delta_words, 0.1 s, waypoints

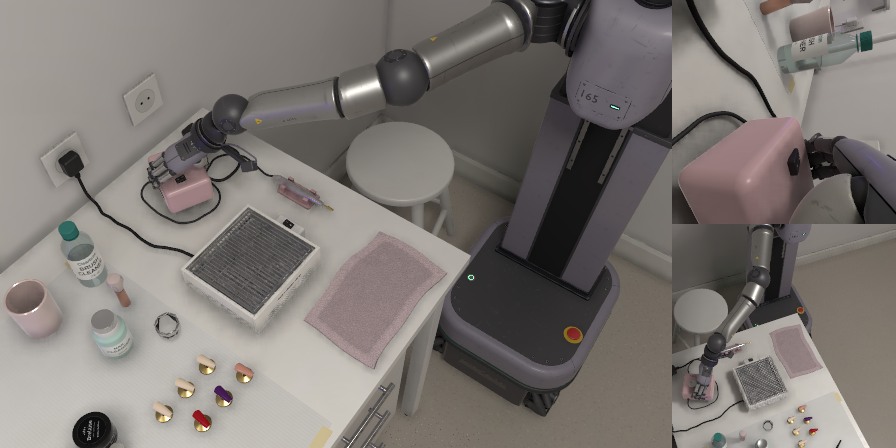R -300 964 845, -23 89 39, -86 0 -50, 81, tips 15 -3 104, 17 97 97, 3 94 103, -10 94 100. Camera 1029, 0 80 60, 100 1 0

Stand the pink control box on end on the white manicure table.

R right 20 up 120 ccw 1 close 9t497538498i500482506m500480502r500489503
